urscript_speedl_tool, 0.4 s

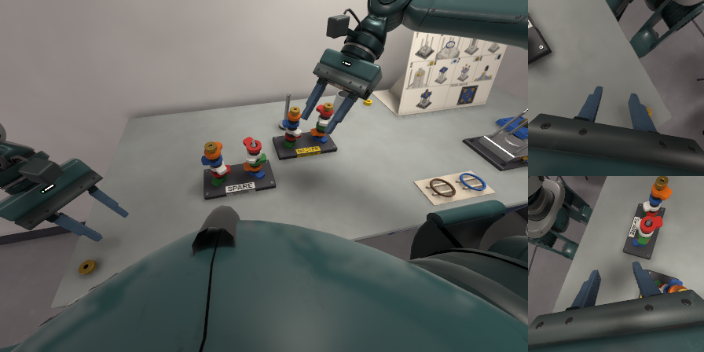R 116 233 322, -44 82 -38, -66 0 75, 54. L -305 331 132, 37 90 -22, -52 1 -86, 44. Base. Head -11 53. Camera 427, 0 80 60, 100 0 0

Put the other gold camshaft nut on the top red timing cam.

speedl(in_tool([0.000, 0.000, 0.000, 0.00, 0.00, 0.00]), a=5) # right
rq_move(130) # right
speedl(in_tool([-0.112, 0.199, 0.068, 0.24, 0.32, -0.39]), a=5) # left
rq_move(153) # left
set_base([0.000, 0.000, 0.000])
set_head([0.00, 0.00])
